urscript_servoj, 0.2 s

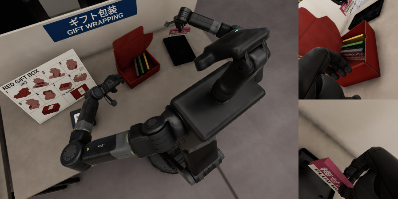R joints 55 46 -56 87 30 -84 47, 554 -374 939, -14 -25 -96, 94 -34 -5, 8, tips 16 33 125, 21 57 126, 4 56 125, -13 53 122, -28 52 110. L joints 44 63 -66 103 108 -33 -58, 428 192 905, 17 -24 -95, -33 90 -29, 45, tips 15 -17 124, 21 -77 125, 4 -77 125, -13 -78 122, -27 -79 109. Torso joints 368. Base. Camera -60 317 1818, 31 -23 -92, -57 -82 1
servoj([0.9525, 0.8092, -0.9766, 1.5108, 0.5259, -1.4626, 0.8132]) # right
rq_move(234) # right
set_thumb([0.016, 0.033, 0.125]) # right
set_index([0.021, 0.057, 0.126]) # right
set_middle([0.004, 0.056, 0.125]) # right
set_ring([-0.013, 0.053, 0.122]) # right
set_little([-0.028, 0.052, 0.110]) # right
servoj([0.7739, 1.1022, -1.1551, 1.8045, 1.8809, -0.5801, -1.0103]) # left
rq_move(135) # left
set_thumb([0.015, -0.017, 0.124]) # left
set_index([0.021, -0.077, 0.125]) # left
set_middle([0.004, -0.077, 0.125]) # left
set_ring([-0.013, -0.078, 0.122]) # left
set_little([-0.027, -0.079, 0.109]) # left
set_torso([0.368])
set_base([0.000, 0.000, 0.0000])

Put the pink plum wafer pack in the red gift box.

servoj([0.9534, 0.8088, -0.9762, 1.5097, 0.5265, -1.4634, 0.8122]) # right
rq_move(255) # right
set_thumb([0.014, 0.042, 0.122]) # right
set_index([0.021, 0.050, 0.124]) # right
set_middle([0.004, 0.054, 0.124]) # right
set_ring([-0.013, 0.051, 0.121]) # right
set_little([-0.028, 0.053, 0.109]) # right
rq_move(134) # left
set_thumb([0.015, -0.016, 0.124]) # left
set_middle([0.004, -0.078, 0.125]) # left
set_little([-0.028, -0.079, 0.109]) # left
set_base([0.000, 0.000, -0.0002])
